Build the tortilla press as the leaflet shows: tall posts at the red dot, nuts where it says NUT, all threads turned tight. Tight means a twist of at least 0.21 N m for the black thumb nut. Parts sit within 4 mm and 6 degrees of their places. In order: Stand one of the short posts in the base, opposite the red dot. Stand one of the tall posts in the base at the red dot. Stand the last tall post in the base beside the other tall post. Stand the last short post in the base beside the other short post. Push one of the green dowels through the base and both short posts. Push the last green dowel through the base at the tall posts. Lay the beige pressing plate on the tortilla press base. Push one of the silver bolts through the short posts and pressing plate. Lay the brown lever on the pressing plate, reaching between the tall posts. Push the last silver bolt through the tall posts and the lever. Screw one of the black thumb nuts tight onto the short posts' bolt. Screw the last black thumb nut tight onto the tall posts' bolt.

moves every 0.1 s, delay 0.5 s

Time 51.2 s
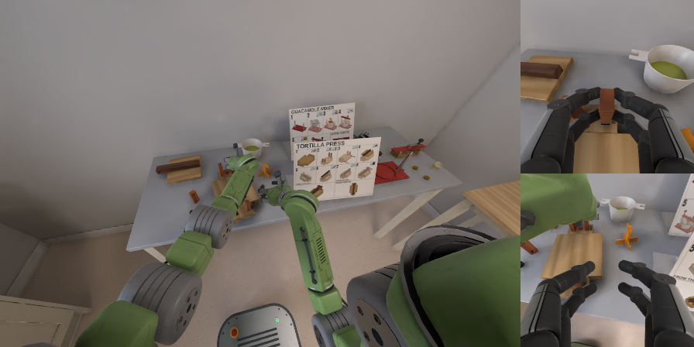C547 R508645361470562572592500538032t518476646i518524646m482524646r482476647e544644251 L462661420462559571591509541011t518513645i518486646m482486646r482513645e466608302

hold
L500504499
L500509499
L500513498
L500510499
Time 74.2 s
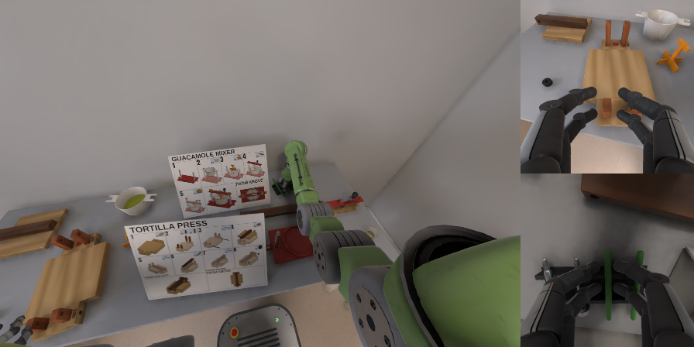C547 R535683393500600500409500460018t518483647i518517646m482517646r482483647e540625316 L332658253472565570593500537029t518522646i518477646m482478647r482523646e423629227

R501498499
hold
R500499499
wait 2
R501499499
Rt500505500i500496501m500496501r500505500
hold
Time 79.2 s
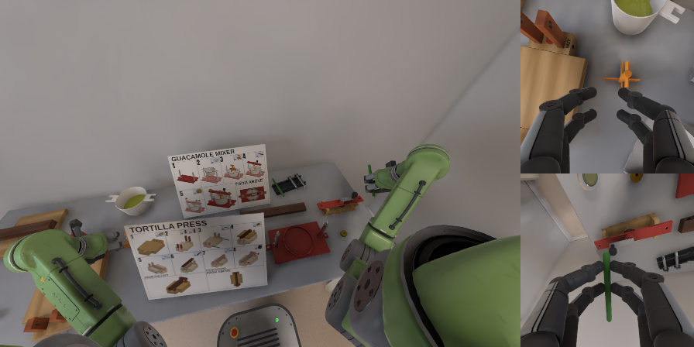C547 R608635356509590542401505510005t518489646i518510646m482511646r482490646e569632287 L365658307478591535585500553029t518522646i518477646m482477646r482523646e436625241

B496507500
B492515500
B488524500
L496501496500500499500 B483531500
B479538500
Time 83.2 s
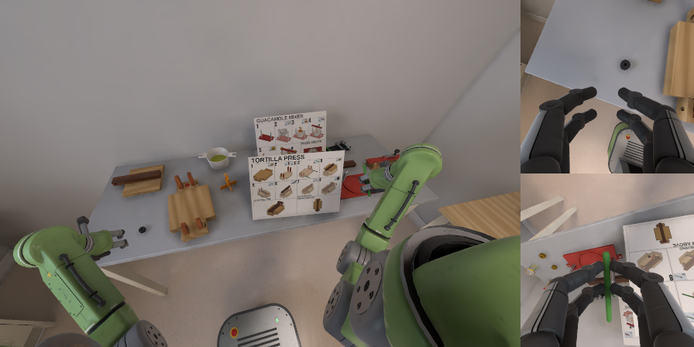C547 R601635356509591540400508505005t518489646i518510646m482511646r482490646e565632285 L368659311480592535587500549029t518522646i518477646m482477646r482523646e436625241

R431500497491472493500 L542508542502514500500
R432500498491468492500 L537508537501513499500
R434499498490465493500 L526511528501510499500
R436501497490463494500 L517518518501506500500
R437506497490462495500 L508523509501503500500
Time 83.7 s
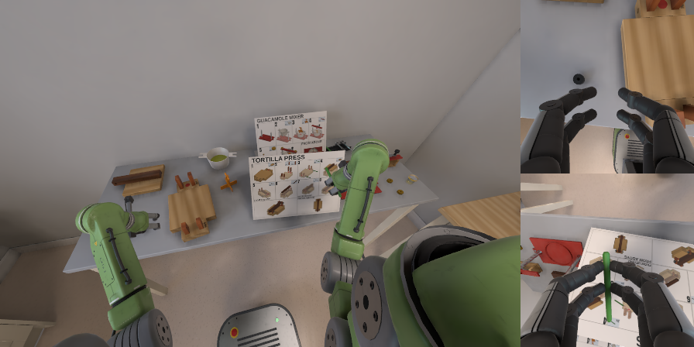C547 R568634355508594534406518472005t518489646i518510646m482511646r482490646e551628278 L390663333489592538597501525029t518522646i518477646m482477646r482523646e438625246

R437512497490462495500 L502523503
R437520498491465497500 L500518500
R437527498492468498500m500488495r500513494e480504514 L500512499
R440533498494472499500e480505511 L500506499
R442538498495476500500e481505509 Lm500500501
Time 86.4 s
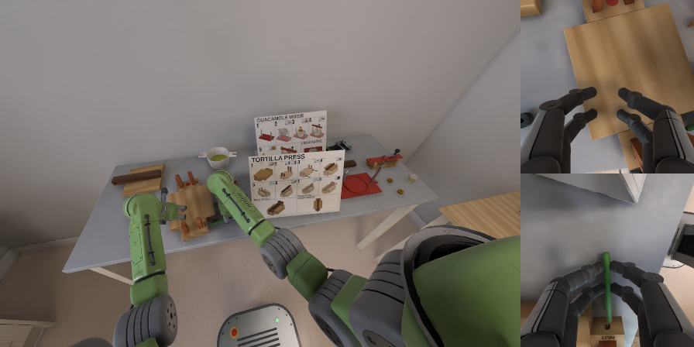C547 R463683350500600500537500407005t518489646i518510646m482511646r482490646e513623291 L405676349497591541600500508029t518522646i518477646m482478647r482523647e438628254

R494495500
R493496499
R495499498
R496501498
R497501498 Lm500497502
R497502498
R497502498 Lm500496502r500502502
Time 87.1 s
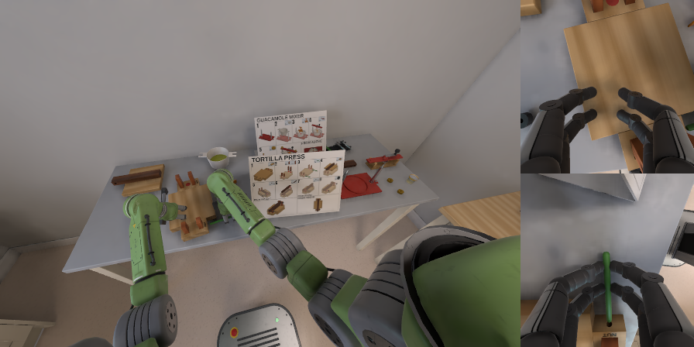C547 R462682350499600500536500407005t518489646i518510646m482511646r482490646e512623291 L405676349497591541600500508029t518522646i518477646m482477646r482523646e438628254

R496501498
R496499498
Lr500502501
hold
R500500499
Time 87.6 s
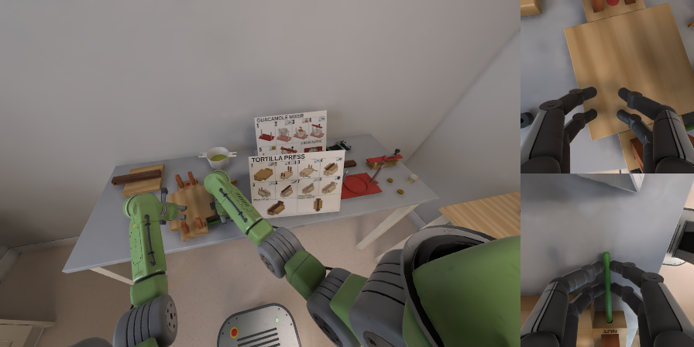C547 R460683350499600500536500407005t518489646i518510646m482511646r482490646e511623291 L405676349497591541600500508029t518522646i518477646m482478646r482523646e438628254

hold
Lm500496501
hold
hold
R499500499
R497500499 Lr500503501
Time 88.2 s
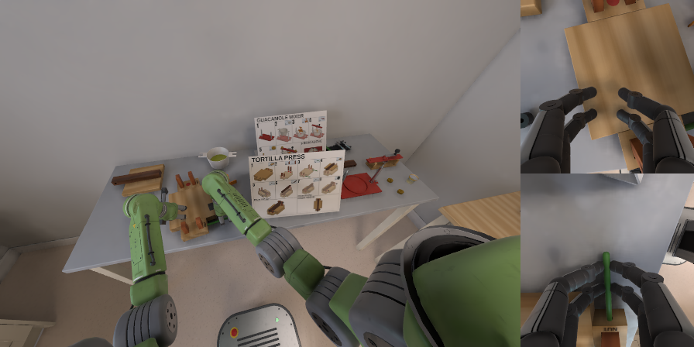C547 R459683349499600500536500407005t518489646i518510646m482511646r482490646e510622291 L405676349497591541600500508029t518522646i518477646m482477647r482523647e438628254

R496499498
R496499498
R494499497
R494499497 Lm500495501
hold
R499500499
hold
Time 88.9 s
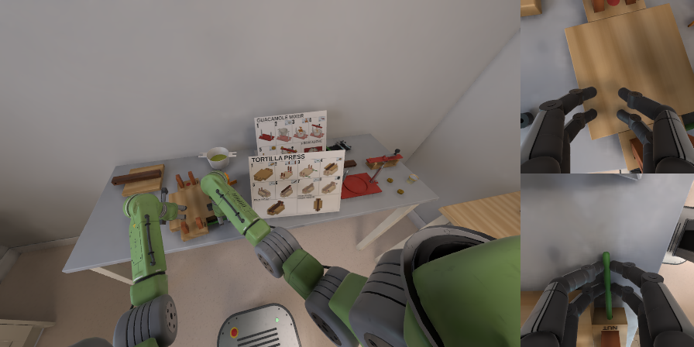C547 R457683348500600500536500407005t518489646i518510646m482511646r482490646e510622291 L405676349497591541600500508029t518522646i518477646m482477647r482523647e438628254

hold
hold
Rt500504498i500494497m500494497r500507497
Rt500501500i500499500m500499500r500501500
Rt500499500i500501500m500501500r500499500 Lr500503501
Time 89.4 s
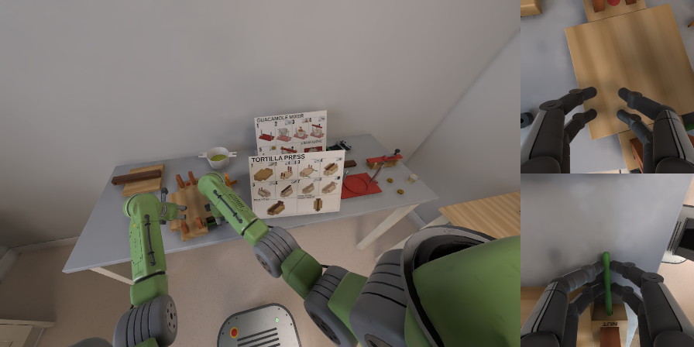C547 R455683348499600500536500407005t518489646i518510646m482511646r482490646e509622291 L405676349497591541600500508029t518522646i518477646m482477646r482523647e438628254

Rt500498500i500502500m500501500r500498500
Rt500498500i500502500m500502500r500498500
Rt500497500i500503500m500502500r500497500
Rm500503500
Rt500498500i500503500r500497500
Ri500503500m500502500r500497500
Rt500499500
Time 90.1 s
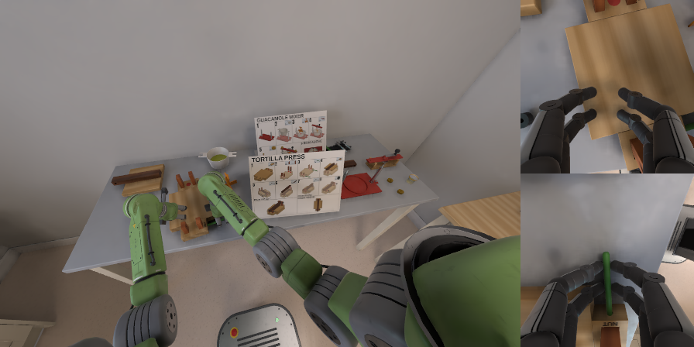C547 R456683348499600500536500407009t518487646i518512646m482513646r482488646e509622291 L405676349497591541600500508029t518522646i518477646m482477646r482523646e438628254

R505500501501500498500t500499500m500501500
R513500504503500493500
R522501507505500488500 Lm500496502
R530501510506500484500
R531502510506500483500
R525501509506500486500
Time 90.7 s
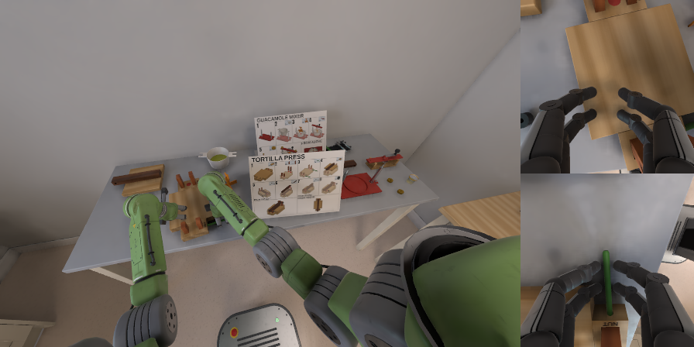C547 R456683348500600500536500407017t518484646i518517646m482516646r482484646e509622291 L405676349497591541600500508029t518522646i518477646m482477646r482523646e438628254

R518501501504500491500
R512502490
R506502487
R499501491500499499500
R494499495
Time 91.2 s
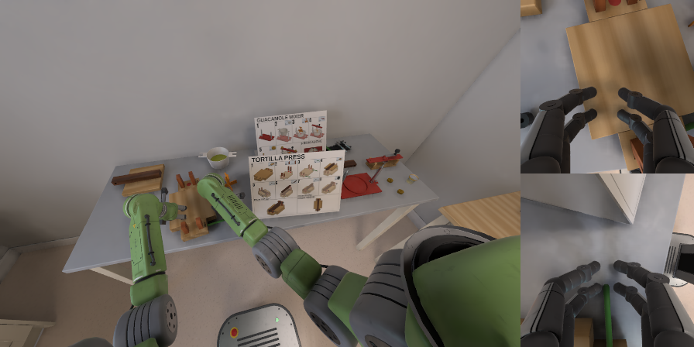C547 R469684352523597509536500407018t518483646i518517646m482517646r482483646e508622291 L405676349497591541600500508029t518522646i518477646m482477647r482523647e438628254

R490497496500500500500
R488496495499501504500
R486496494497500508500
R485498494495500512500 Lr500501501
R484500493494500514500 Lm500495501
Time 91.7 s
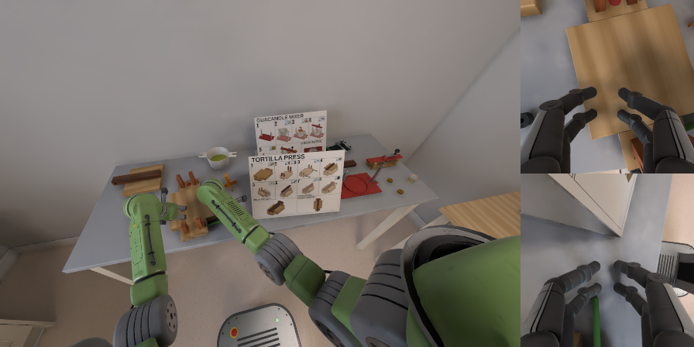C547 R473684349528595511536500407018t518483646i518517646m482517646r482483646e510624288 L405676349497591541600500508029t518522646i518477646m482477647r482524647e438628254

R482500493494500515500
R480499492495500513500
R479500491496500509500
R476499490498500505500
R476499490
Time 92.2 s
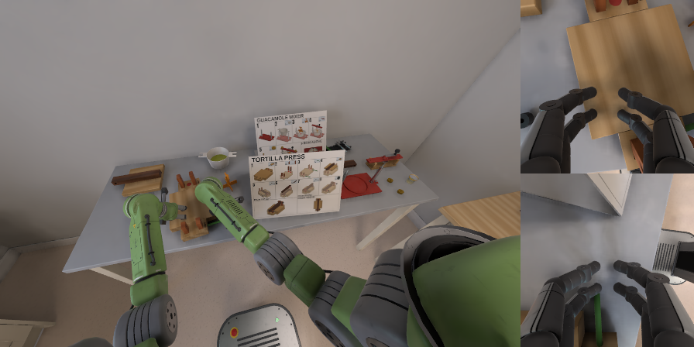C547 R465683347516598507536500407018t518483646i518517646m482517646r482484646e509623288 L405676349497591541600500508029t518522646i518477646m482477647r482523647e438628254

R480499492
R487500494
hold
hold
hold
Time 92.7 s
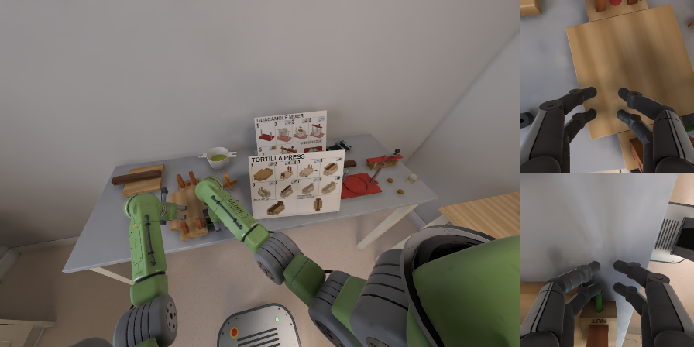C547 R453683342500600500536500407018t518483646i518517646m482517646r482484646e509623288 L405676349497591541600500508029t518522646i518477646m482477647r482523647e438628254

hold
hold
Lr500502502
hold
hold
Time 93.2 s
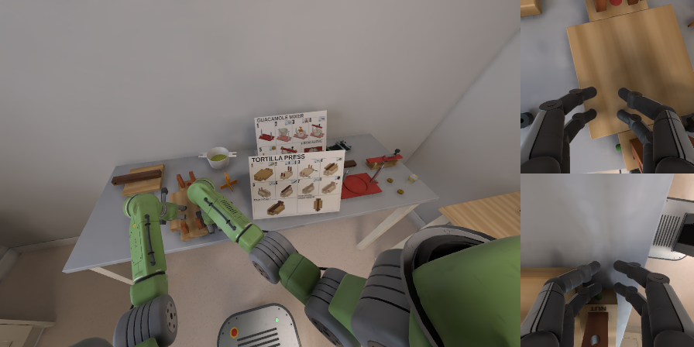C547 R449683340500600500536500407018t518483646i518517646m482517646r482484646e506621288 L405676349497591541600500508029t518522646i518477646m482477647r482523647e438628254

Lm500497501
Lr500502501
Lm500498501
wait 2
Lm500498501r500502501
R501499500 L501505498t500499500i500501500m500501500r500498500
R504494501 L501497497t500496501i500504501m500505500r500494500
R509486503 L500487496
R511475503 L497475495501499500500t500496501i500504501m500506500e499496500
R513468502501502500500 L494469491501498500500t500493498i500510497m500510497r500490497e498496500
R523470501502506500500e512497496 L482472483500495501500t500498500i500502500m500502500r500499500e497495496
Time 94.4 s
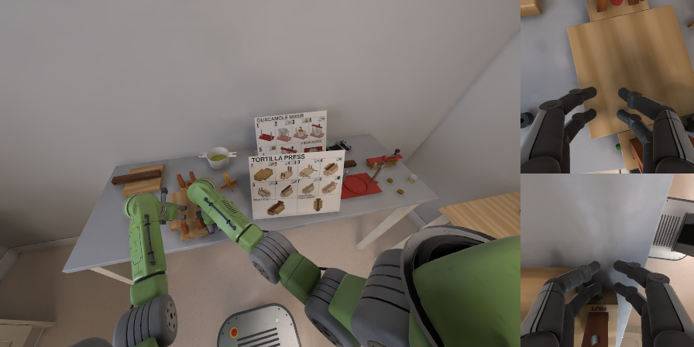C547 R449683340500600500536500407018t518483646i518517646m482517646r482484646e506621288 L405676349497591541600500508029t518522646i518477646m482476647r482523647e438628254

R535479502502511499500e519503492 L469479474499492502500e497497498
R548485503503516499500 L459483468500490502500i500497501
R557486505504520499500 L453483464500488502500t500501500
R563486505505522500500 L450483462500488502500r500501500
R565485505505523500500 L449481461500488502500
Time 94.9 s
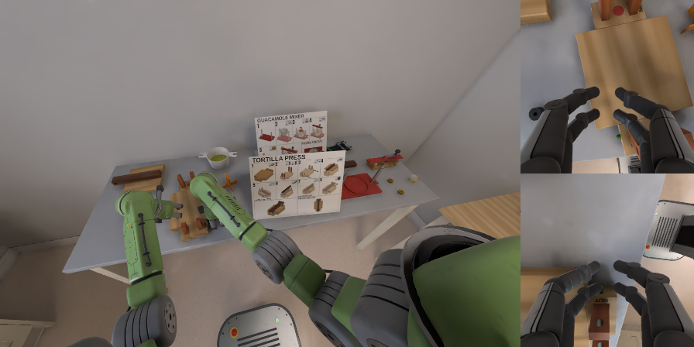C547 R453675341499600501535501406018t518483646i518517646m482517646r482484646e509619287 L404668347497591541600500509018t518517647i518483647m482483646r482516647e438627252

R564486505505522500500 L450482461501487502500
R564486505505522500500 L449482462501487502500
R565486505505523501500 L449482462501487503500
R564485505505523501500 L449482462501488503500
R564485505505522501500 L449482462501488503500
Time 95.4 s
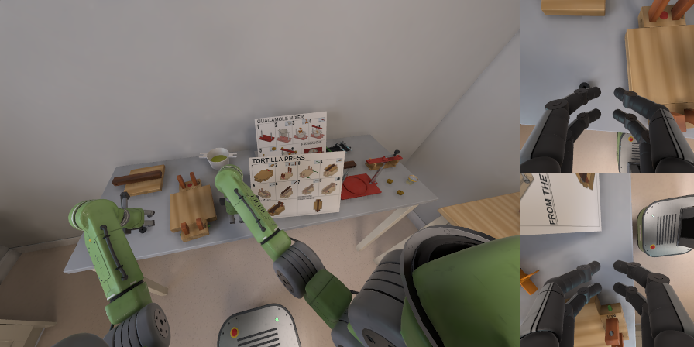C547 R478666344500600508506508400018t518483646i518517646m482517646r482484646e524623280 L381659331487591540596502527018t518517647i518483647m482483647r482517647e435626248

R564486505506522502500 L449482462502487503500
R565486505506523502500 L449482462502487503500
R564486505506523503500 L449481461502488503500
R564485506506522503500 L449481462503488503500
R564486505506521503500e508502502 L449482462503488503500
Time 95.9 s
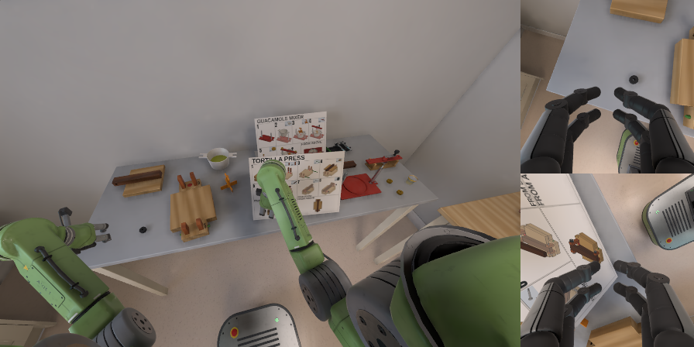C547 R511658347502599516466516407018t518483646i518517646m482517646r482484646e537623270 L354650311476589538588504548018t518517647i518483647m482483647r482517647e428623246

R565486505506522504500 L449482462503488503500
R565486505506522504500 L450482463503488503500
R565485506507522505500 L455482466503489504500
R565485505507522505500 L461485470503490503500
R565485505507522506500 L471488477503492503500
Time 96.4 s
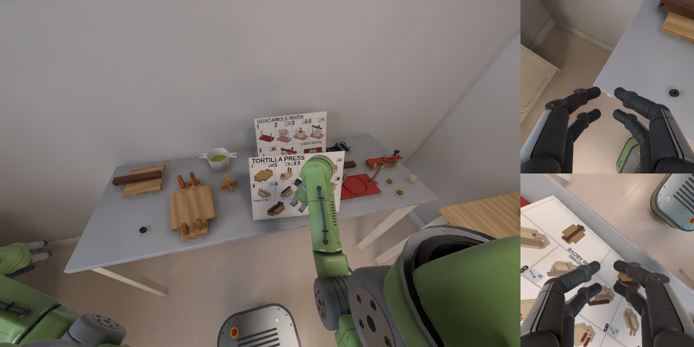C547 R548649351505596526429522433018t518483646i518517646m482517646r482484646e544622265 L324640289463586535574504567018t518517647i518483647m482483647r482517647e412616244

R564486505507521506500 L481491485502495502500
R559488505507519505500 L491495493
R552489505506516505500 L497497497500499501500
R539492503504512504500
R527494501503509502500
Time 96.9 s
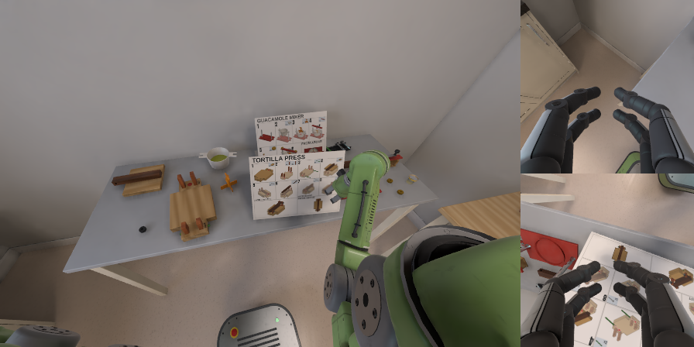C547 R577642353507594534409519464018t518483646i518517646m482517646r482483646e550620269 L302632273455583532561503579018t518517647i518483647m482483647r482517647e400609241

R514497500
R505499500501502500500
hold
hold
R501500499 L501499500
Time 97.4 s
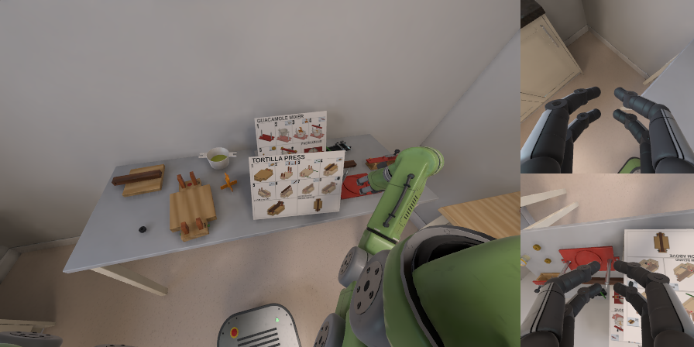C547 R604635356508591540401511495018t518483646i518517646m482517646r482483646e560615276 L296629268452582531557502582018t518517647i518483647m482483647r482517647e396607239

hold
R502500499
R502500498 L502498501
hold
R501500499
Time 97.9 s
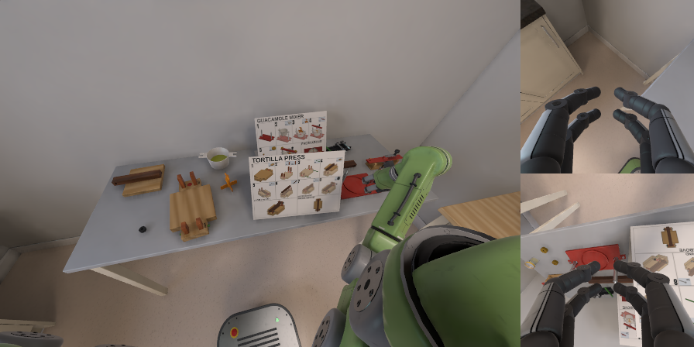C547 R608635356510591541401511499018t518483646i518517646m482517646r482483646e561615277 L296629268452582531557502582018t518517647i518483647m482483647r482517647e396608240

hold
hold
hold
R501500499 B502497499
B505492496
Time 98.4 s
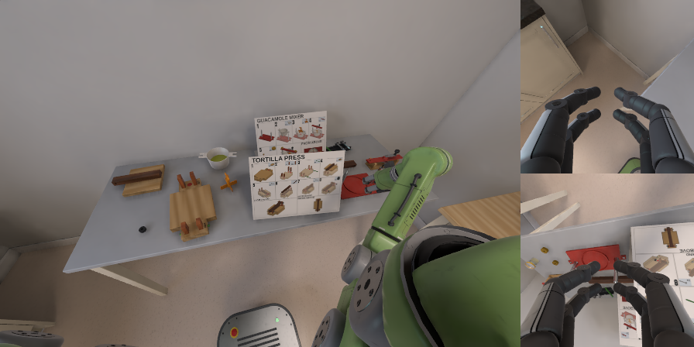C547 R608635356510590541401511499018t518483646i518517646m482517646r482483646e561615277 L296629269452582531557502582018t518517647i518483647m482483647r482517647e396607240

B508485493
B511479490
B515473488
Re503506504 B519467486
Re503507504 B521462483
B523458481
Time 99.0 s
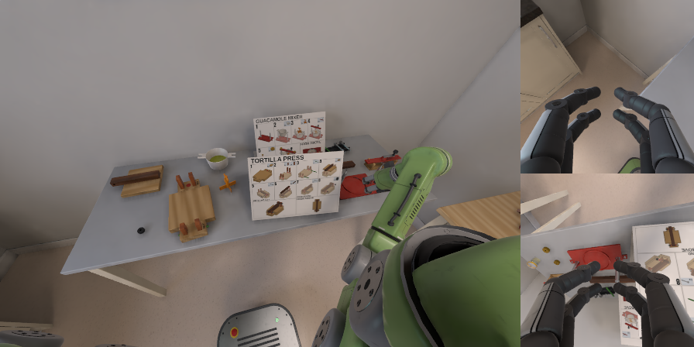C547 R609634357510590542401511499018t518483646i518517646m482517646r482483646e563615278 L296630270452582531557502582018t518517647i518483647m482483647r482517647e398608241

B526453478
B528449477
B530445475
B532442474
B534438472
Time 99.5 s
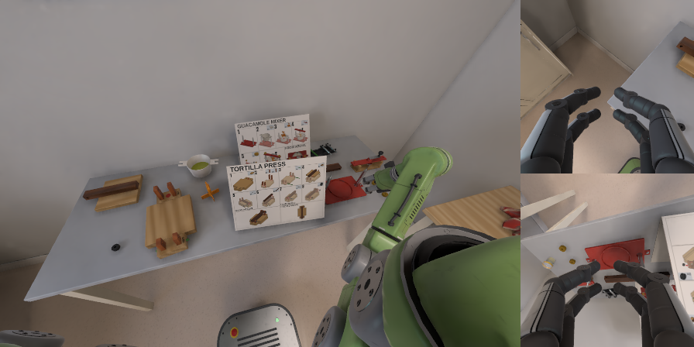C547 R609635356510591541401511499018t518483646i518517646m482517646r482483646e560616276 L296629269452582531557502582018t518517647i518483647m482483647r482517647e395607238

B534437472
B535435471
B535434470
B535434470
B535434470
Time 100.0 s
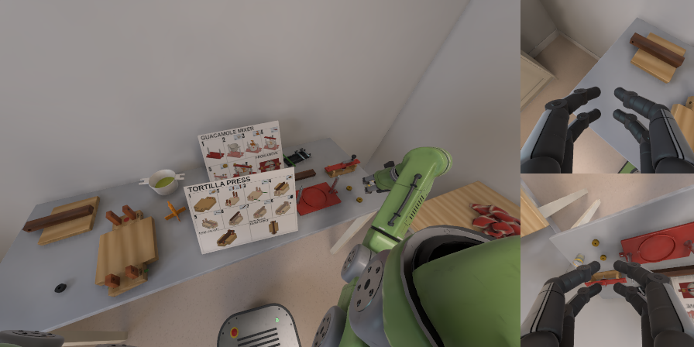C547 R609635356510590541401511499018t518483646i518517646m482517646r482483646e559617276 L296629269452582531557502582018t518517647i518483647m482483647r482517647e394607237

B535435471
B534437471
B533439472
B532442474
B531444475
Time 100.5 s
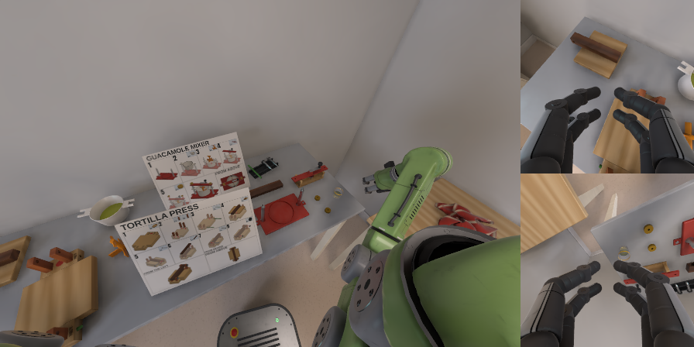C547 R608635356510591541401511499018t518483646i518517646m482517646r482483646e559617275 L296629269452582531557502582018t518517647i518483647m482483647r482517647e394607236

B528448477
B526452478
B523458481
B521463483
B518467485
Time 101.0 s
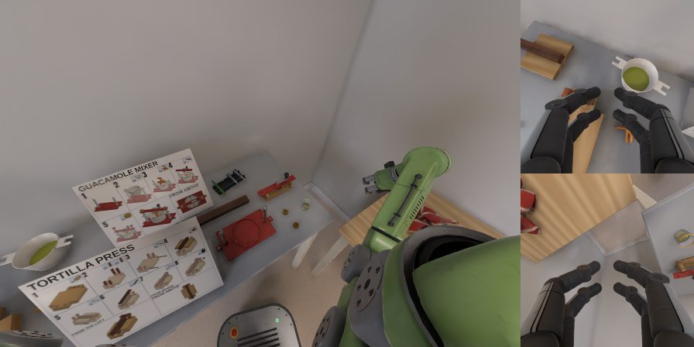C547 R608635356509591541401511499018t518483646i518517646m482517646r482483646e559617275 L296629269452582531557503582018t518517647i518483647m482483647r482517647e394607236

B515473487
B512479490
B509485493
B505491496
hold
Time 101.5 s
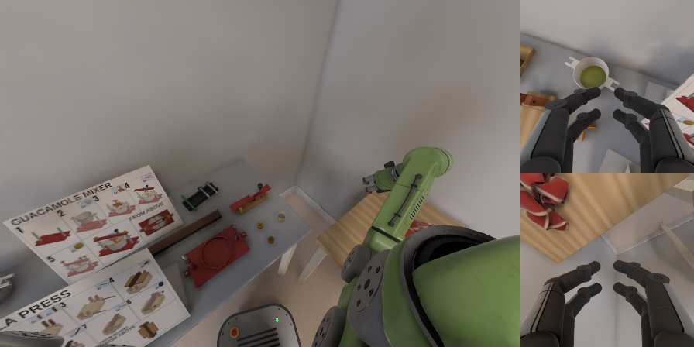C547 R608635356509591541401511499018t518483646i518517646m482517646r482483646e559617276 L296629269452582531557503582018t518517647i518483647m482483647r482517647e394607237

hold
hold
hold
hold
hold
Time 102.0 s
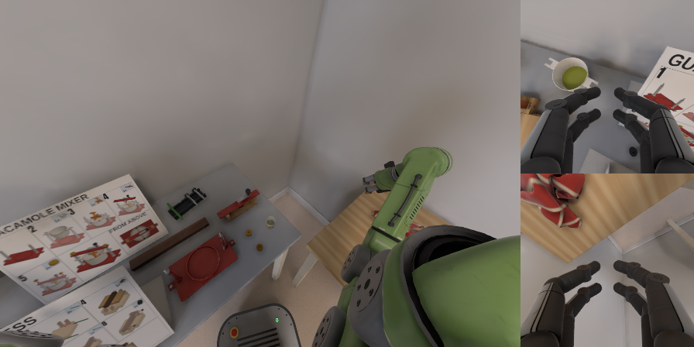C547 R608635356509591541401511499018t518483646i518517646m482517646r482483646e561617276 L296629269452582531557503582018t518517647i518483647m482483647r482517647e395607239

hold
hold
L501499498
hold
hold
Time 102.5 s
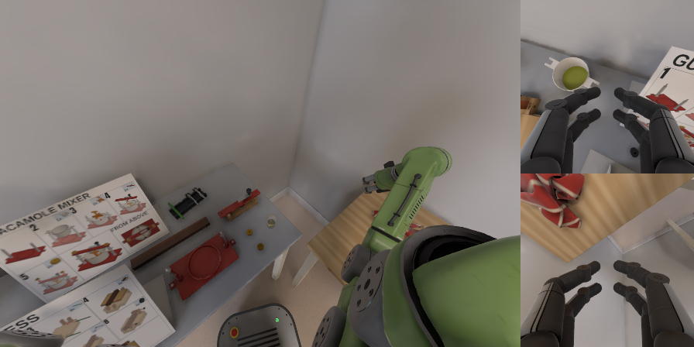C547 R608635356510591541401511499018t518483646i518517646m482517646r482483646e562617278 L296629269452582531557502582018t518517647i518483647m482483647r482517647e397607240

L506499504499502501500
L514499510496504501500
L526499519493509502500
L536498527489514503500
L544499533484521504500
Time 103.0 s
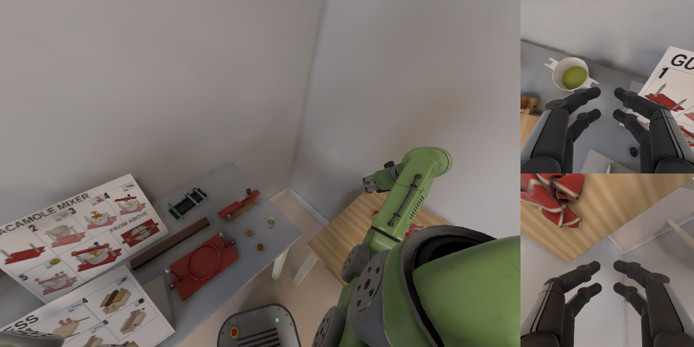C547 R608635356510590541401511499018t518483646i518517646m482517646r482483646e562617277 L296629269452582531557502582018t518517647i518483647m482483647r482517647e397607240

L548499537481526505500
L548499538479529504500
L546499536478531504500
L542499533478532503500
L541500532479533502500
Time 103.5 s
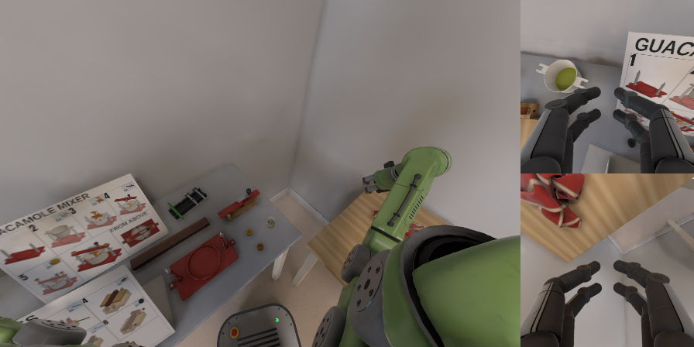C547 R608635356510590541401511499018t518483646i518517646m482517646r482483646e562617277 L308629278453584528569515571018t518517647i518483647m482483647r482517647e403610243

L539499531479533501500e510498517
L539499531480533501500e509497518
L539499532480533500500e508495519
L540499531481533499500e508494520
L539499531482534498500
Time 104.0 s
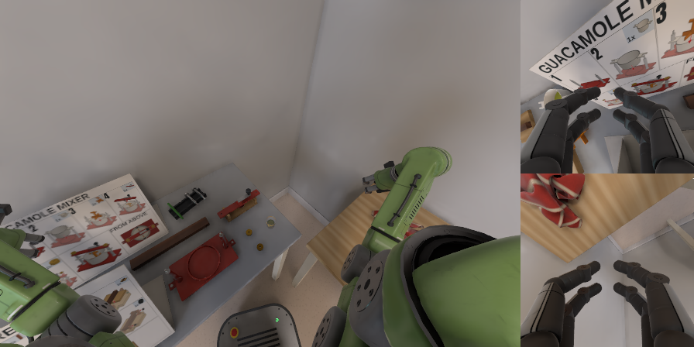C547 R608635356510591541401511499018t518483646i518517646m482517646r482483646e561617277 L331629297458589518591539515018t518517647i518483647m482483647r482517647e414612251

L539499530482534497500
L539499530482534497500
L539500531483534496500
L539502531484534495500
L538504530485534494500
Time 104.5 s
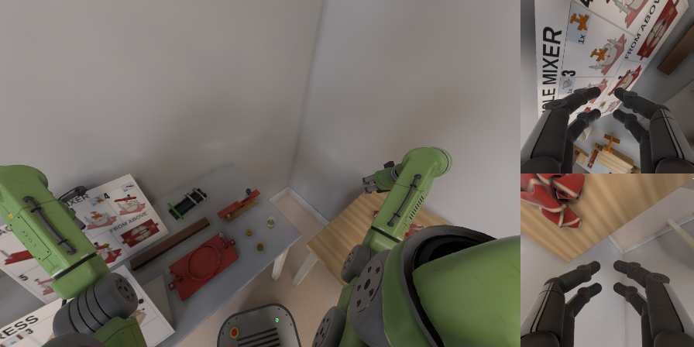C547 R608635356510591541401511499018t518483646i518517646m482517646r482483646e561617277 L352629313465593508578534448018t518517647i518483647m482483647r482517647e419611260

L539511530485534494500
L539520530486534493500
L538531530487534492500
L536540529488532492500
L533548526490529492500
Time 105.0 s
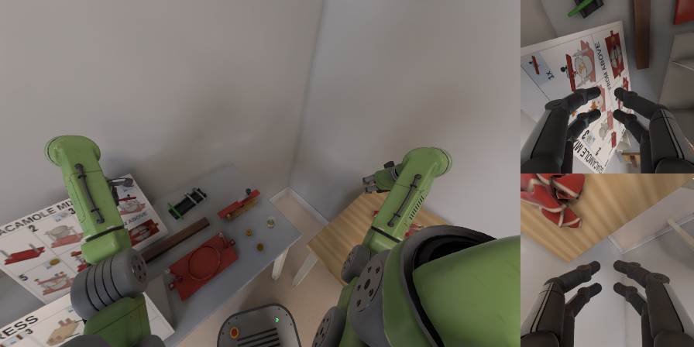C547 R608635356510591541401511499018t518483646i518517646m482517646r482483646e561617277 L373630330473596497531506405018t518517647i518483647m482483647r482517647e424604271

L529553522492525493500
L524552518494521494500
L519546514495517495500
L513536510497513496500
L509525506499508497500
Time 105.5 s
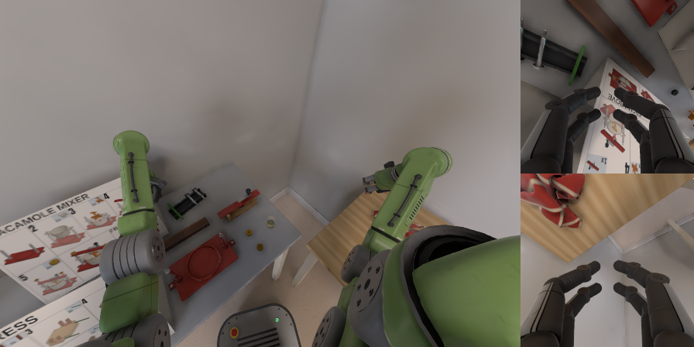C547 R608635356510591541401511499018t518483646i518517646m482517646r482483646e561617277 L393645346480597486471481406018t518517647i518483647m482483647r482517647e429604283

L504514503500504498500
hold
hold
hold
hold
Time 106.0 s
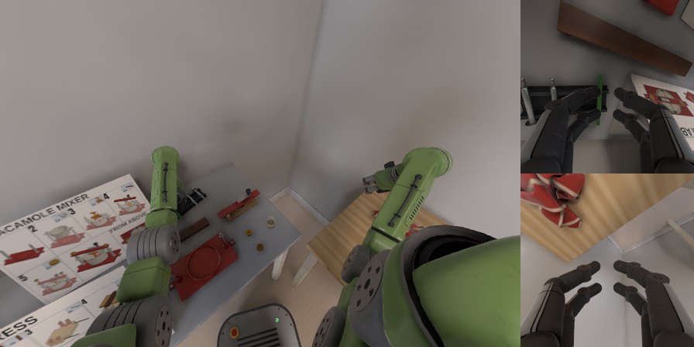C547 R608635356510591541401511499018t518483646i518517646m482517646r482483646e561617276 L404668354484597481440475424018t518517647i518483647m482483647r482517647e432614291

L500500499
L499502499
L497508500500501500500
L495515501
L494523500501501500500
L493525499
